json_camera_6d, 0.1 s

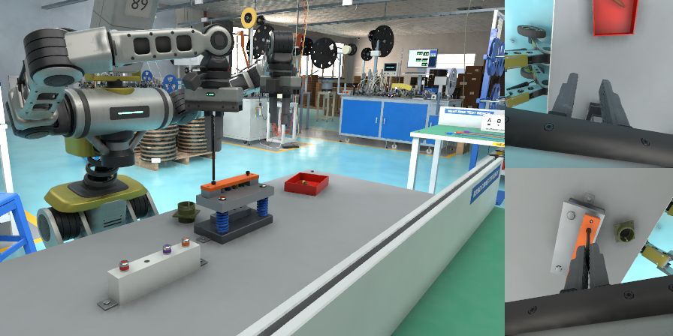R -80 -48 804, -2 97 24, -98 -6 17, 5. L 75 -138 1090, -2 97 24, 75 17 -64, 30. Base. Camera 1143, 2 -97 -24
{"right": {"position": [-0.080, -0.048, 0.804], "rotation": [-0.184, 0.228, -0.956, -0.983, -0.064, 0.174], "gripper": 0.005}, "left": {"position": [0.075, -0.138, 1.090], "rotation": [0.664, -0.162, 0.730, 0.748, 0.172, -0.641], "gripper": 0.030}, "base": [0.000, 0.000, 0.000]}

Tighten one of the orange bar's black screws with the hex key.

{"right": {"position": [-0.082, -0.047, 0.805], "rotation": [0.331, 0.228, -0.915, -0.943, 0.059, -0.327], "gripper": 0.000}, "left": {"position": [0.075, -0.138, 1.090], "rotation": [0.664, -0.162, 0.730, 0.748, 0.172, -0.641], "gripper": 0.030}, "base": [0.000, 0.000, 0.000]}
